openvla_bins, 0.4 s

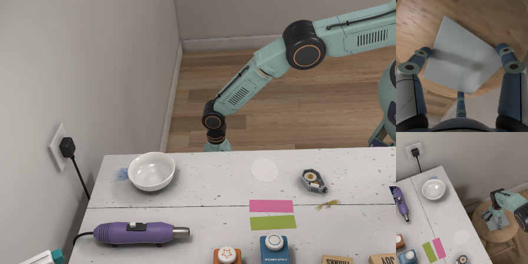R 74 136 1426, 9 76 65, -99 -1 15, 136, tips 0 -71 149, 69 36 148, -70 37 147. Camera 1512, -9 -76 -65

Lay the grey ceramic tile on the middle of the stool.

129 134 134 128 128 128 217 128 128 128 128 128 128 128 130 128
